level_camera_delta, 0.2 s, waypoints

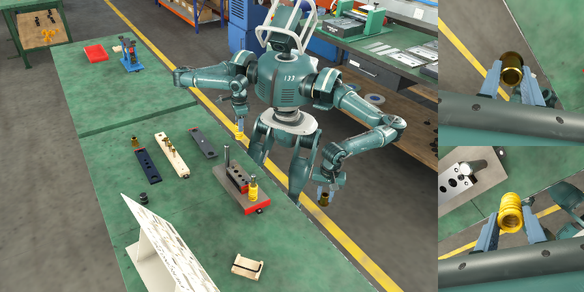R 56 854 1263, 0 100 1, -20 -1 98, 35. L 357 946 908, 0 100 0, -95 0 32, 29. Base. Camera 1067, -2 61 80, 100 4 0

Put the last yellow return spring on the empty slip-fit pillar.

R449467440499500500465 L499500500500501500472 B500500500
